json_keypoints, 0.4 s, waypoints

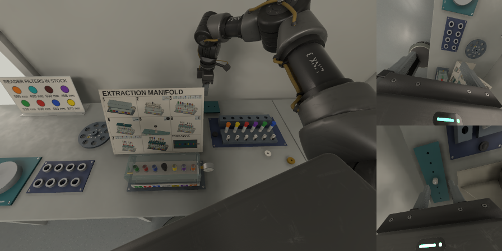R 644 -323 159, -1 0 -100, -94 34 1, 45. L 420 419 381, 0 0 -100, 92 -39 0, 110. Base. Head -21 52. Camera 120 -28 627, 57 -22 -79, -36 -93 0
{"right": {"points": [645.3, -322.7, 279.2, 675.2, -333.8, 159.0, 613.6, -311.8, 159.5]}, "left": {"points": [420.3, 419.4, 500.7, 479.7, 393.8, 380.5, 359.9, 444.3, 380.9]}, "base": [0.0, 0.0, 0.000], "head": [-0.370, 0.907]}

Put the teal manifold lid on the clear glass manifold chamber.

{"right": {"points": [678.7, -295.9, 210.9, 709.4, -307.1, 90.9, 647.7, -285.1, 90.9]}, "left": {"points": [420.8, 419.9, 500.4, 480.0, 394.2, 380.2, 360.2, 444.7, 380.6]}, "base": [0.1, 0.0, 0.000], "head": [-0.369, 0.906]}
